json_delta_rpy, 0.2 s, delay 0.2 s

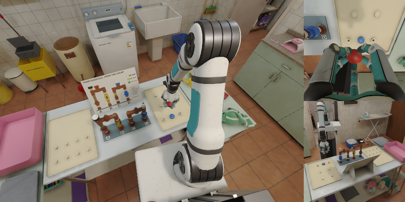R 491 -54 205, 1 -1 -100, -69 -72 0, 35, tips 0 -24 146, 25 -8 146, 16 21 146, -16 21 146, -25 -7 146. Base. Camera 13 172 978, 56 -12 -82, -20 -98 0

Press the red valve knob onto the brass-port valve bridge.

{"arm": {"position": {"x": -2.9, "y": 42.7, "z": 19.6}, "rotation": {"roll": -0.5, "pitch": -0.3, "yaw": 2.1}, "grip": 0.13}}
